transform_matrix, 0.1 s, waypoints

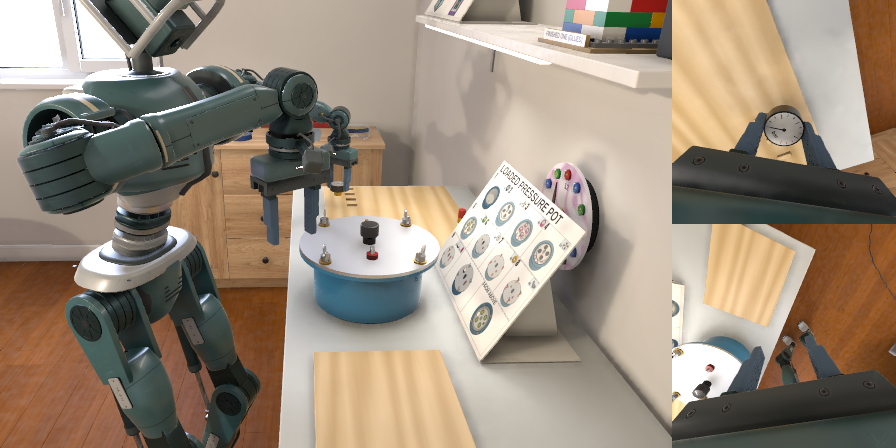R 444 -202 294, 0 0 -100, -51 -86 0, 58. L 205 612 77, -1 1 -100, -98 22 1, 49. Base. Camera 787 -902 635, -33 86 -39, 93 37 1
right matrix: 0.862 -0.507 -0.003 0.444 -0.507 -0.862 0.002 -0.202 -0.004 0.000 -1.000 0.294; gripper: 0.058
left matrix: -0.221 -0.975 -0.007 0.205 -0.975 0.221 0.009 0.612 -0.007 0.009 -1.000 0.077; gripper: 0.049
base: 0.000 0.000 0.000

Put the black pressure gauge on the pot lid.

right matrix: 0.865 -0.502 0.001 0.444 -0.502 -0.865 0.001 -0.202 0.000 -0.002 -1.000 0.295
left matrix: 0.337 -0.942 -0.013 0.243 -0.942 -0.337 0.005 0.544 -0.009 0.011 -1.000 0.114; gripper: 0.043
